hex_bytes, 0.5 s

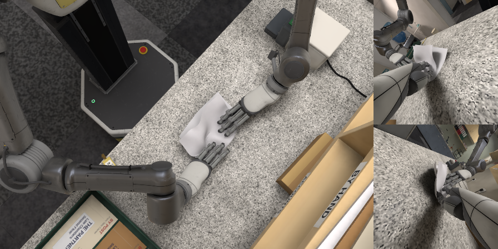R 40 954 56, 28 95 -12, 52 -5 85, 42, tips 30 102 104, 29 155 104, 5 166 110, -19 156 105. L 200 963 257, 9 96 -25, 89 3 45, 39, tips 30 -105 101, 29 -155 104, 4 -166 110, -19 -156 105. Camera 953, -1 97 23, 100 1 0

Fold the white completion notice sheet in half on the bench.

80D6E778E8008008009C981C85E7A58008008008008008008008008007FF7FE7FB80E8057FC9CE800800800800800800800800800800800800
